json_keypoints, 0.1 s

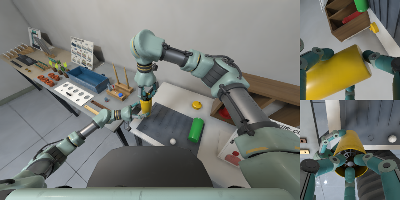R 460 21 1078, -2 0 -100, -87 -49 2, 17, tips 0 -17 146, 14 8 146, -15 8 147. L 458 22 947, 16 -99 0, 0 0 -100, 56, tips 0 32 146, 33 -19 146, -34 -19 146. Base. Head 0 48. Camera 105 2 1445, 67 0 -75, 0 -100 0
{"right": {"points": [462.5, 21.3, 1198.0, 476.6, 30.4, 1077.7, 444.2, 12.1, 1078.3], "thumb": [0.0, -16.9, 145.9], "index": [13.9, 8.3, 146.4], "middle": [-14.5, 8.2, 146.7]}, "left": {"points": [439.1, 140.5, 947.0, 458.3, 21.9, 909.1, 458.3, 22.1, 985.6], "thumb": [0.0, 31.8, 145.9], "index": [32.9, -19.2, 146.0], "middle": [-33.5, -19.5, 146.1]}, "base": [0.0, 0.0, 0.000], "head": [0.000, 0.838]}

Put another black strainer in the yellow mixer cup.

{"right": {"points": [462.6, 21.4, 1200.3, 478.4, 31.5, 1080.0, 442.5, 11.2, 1080.7], "thumb": [0.0, -18.5, 146.8], "index": [16.1, 9.3, 146.7], "middle": [-16.6, 9.4, 147.1]}, "left": {"points": [439.3, 140.3, 947.0, 458.5, 21.7, 917.0, 458.5, 22.0, 977.9], "thumb": [0.0, 25.7, 144.4], "index": [-1.1, -11.3, 132.0], "middle": [0.9, -11.9, 132.6]}, "head": [0.002, 0.838]}
